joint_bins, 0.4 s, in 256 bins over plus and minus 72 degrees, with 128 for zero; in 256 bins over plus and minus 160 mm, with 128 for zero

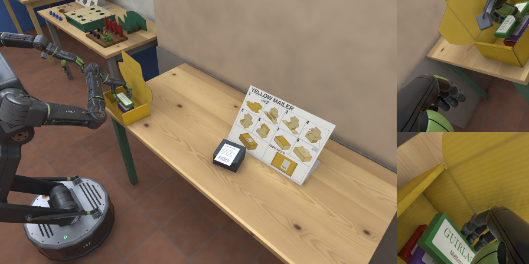R joints 53 1 -61 85 3 -107 45, 526 -15 883, -1 -39 -92, 100 -1 -1, 45, tips 15 18 124, 21 78 125, 5 78 125, -12 73 121, -27 75 109. L joints 75 90 -80 133 70 -47 24, 390 287 963, 8 -3 -100, -89 44 -8, 69, tips 15 -5 124, 21 -89 125, 4 -89 125, -12 -89 122, -27 -91 109. Torso joints 414. Base. Camera 65 -1256 1808, 46 56 -69, 78 -63 0

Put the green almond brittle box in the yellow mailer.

125 128 127 125 126 133 129 80 128 128 128 128 128 128 128 128 128 128 128 128 128 128 128 128 128 128 128 128 128 128 184 128 128 128 128 128 128 128 128 128 128 128 128 128 128 128 128 128 128 128
